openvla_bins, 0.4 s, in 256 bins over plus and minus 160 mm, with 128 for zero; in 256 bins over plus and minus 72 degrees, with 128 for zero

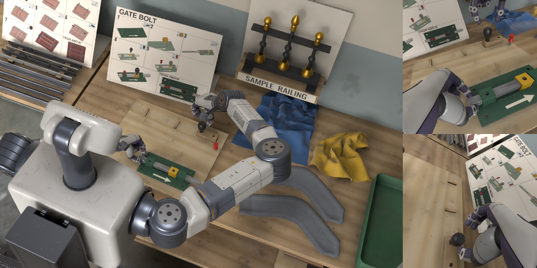R 6 -56 1819, -6 57 82, -65 -65 41, 43, tips 15 18 125, 23 76 126, 6 76 126, -10 40 66, -21 39 60. L -213 85 1801, 37 69 62, -45 72 -53, 2, tips 15 -35 123, 16 -59 124, 7 -45 62, -10 -43 56, -22 -41 51. Base. Camera 1565, 6 -58 -82

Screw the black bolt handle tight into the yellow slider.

127 136 139 128 128 128 112 128 129 128 128 127 128 128 128 128 128 128 128 128 128 128 128 128 128 128 128 128 0 128 128 128 128 128 128 128 128 128 128 128 128 128 128 128 128 128 128
